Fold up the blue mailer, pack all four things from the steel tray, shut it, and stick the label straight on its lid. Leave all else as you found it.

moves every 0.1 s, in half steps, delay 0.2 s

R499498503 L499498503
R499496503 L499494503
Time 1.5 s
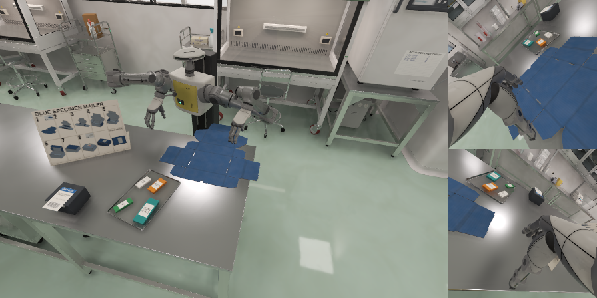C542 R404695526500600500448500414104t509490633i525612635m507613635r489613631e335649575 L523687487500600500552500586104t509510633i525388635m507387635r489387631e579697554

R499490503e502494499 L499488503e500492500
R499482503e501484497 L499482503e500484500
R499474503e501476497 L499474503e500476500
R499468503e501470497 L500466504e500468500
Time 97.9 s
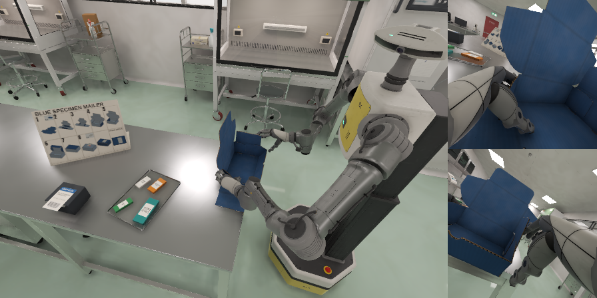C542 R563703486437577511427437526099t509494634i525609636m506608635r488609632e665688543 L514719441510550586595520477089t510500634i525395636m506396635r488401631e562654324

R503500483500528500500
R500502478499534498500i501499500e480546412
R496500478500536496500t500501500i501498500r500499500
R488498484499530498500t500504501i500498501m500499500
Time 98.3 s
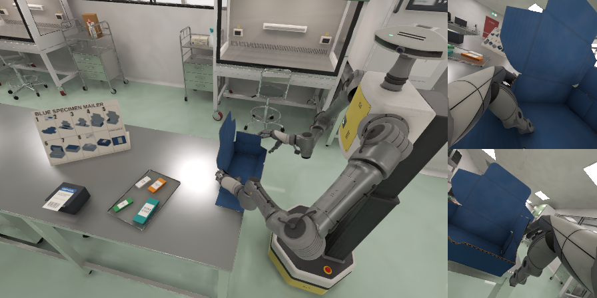C542 R563703484439577519432437536099t509494634i524609635m506608635r488609632e665693535 L514719441510550586595520477089t510500634i525395635m506396635r488401631e562654324

R482496491497520504500t500501500i500499500m500498500 L503506501501498506500
R473492500496510506500t500502500i500499500m500499500r500498500
R465490506496500511500t500508501i500495500m500498500r500496500 L504504503502500508500
R467490509494490514500t500519502i500490502m500495501r500494500
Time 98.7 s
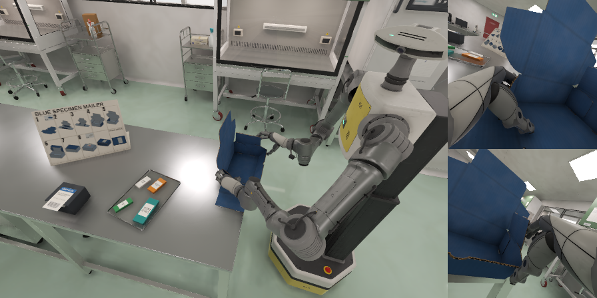C542 R560703481443577529440437550094t510496634i524606636m506607635r488608631e660700519 L514719441509550586595521478089t510500634i525395635m506396635r488401631e562654324

R474490510492484515500t501529501i500485502m500491500e492482548 L505504502502500508500
R481494507490476511500t500523500m500493500e497474563
R488496503492470506500t499515498i500490499m500495499r500498500
R496498502495480503500t497504498i500495499m500497500r500495500
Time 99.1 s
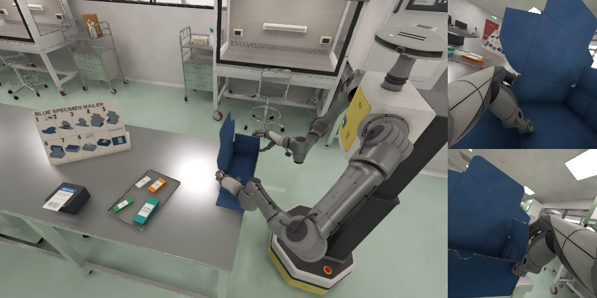C542 R553701482434572520443434549067t512514636i524595638m506600636r488602631e657698524 L514718441509549587595523478088t510500635i524395635m506396635r488401631e563655323

Rt497499499i501498499r500494500
Rt497498499i502496499m500495500r500492500
Rt497499499m500495500r500491500
R500498500500498500500t498500499i501498500m500497500r500495500
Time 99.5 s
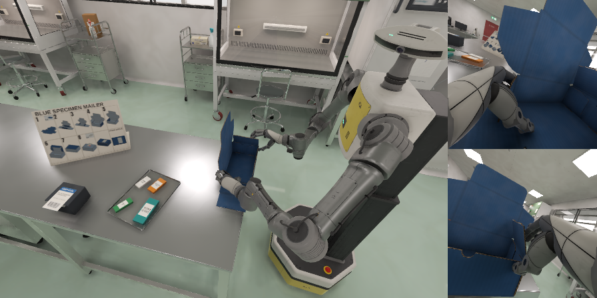C542 R552701482431572510438435544063t513515635i523593636m506596635r488597631e658694533 L514718441508549587595524478088t510500635i524395635m506396635r488401631e564656323

R496498500499494498500t499501500i500501500m500502500r500502500
R492498502497490499500i499502501m500504500r500507500
R488498503496488497500t500501501i500502501m500504500
R487498504498488496500t500501500i500502500m500503500r500504500
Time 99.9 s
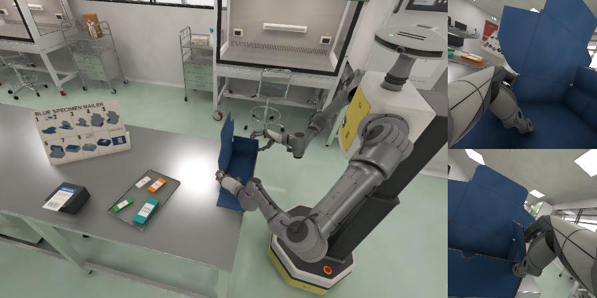C542 R551700482431572507437436543064t512513634i523592636m506593635r488592631e658693534 L514718441508549587594524477088t510500635i524395635m506396635r488401631e564656323

R487498504498488496500t500501500m500503500r500503500
R488500503498488496500t500499500i501503500m500504500r500504500
R488500503496488497500t499492500i502509500m500507500r500507500
R488500503496486495500t498485499i503514499m500509500r500509500
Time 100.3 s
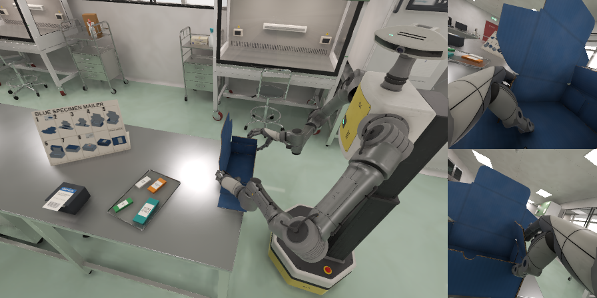C542 R548700483433574500432438538069t512511635i522595636m506598635r488598632e656690539 L514718441508549587595524478088t510499635i524395635m506396635r488401631e564656323

R487502502490480494500t497481498i503514498m500510500r500510500
R492504502486472494500i503512497m500507500e493460554
R494504501483468493500t499496499i503508497m500503500
R493504499482466491500t500502501i503503499r500499500
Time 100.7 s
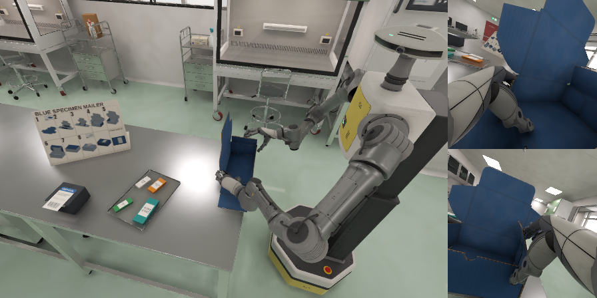C542 R546700483437576487425443532102t509492634i524612635m506609635r488610632e655686545 L514718441508549587595524478087t510499635i524395635m506396635r488401631e564657323

R492504497483466488500i502499500
R492504497483468484500i502495502
R489506496486470480500i501493502m500499500
R488510494489472477500i499495502e445430547
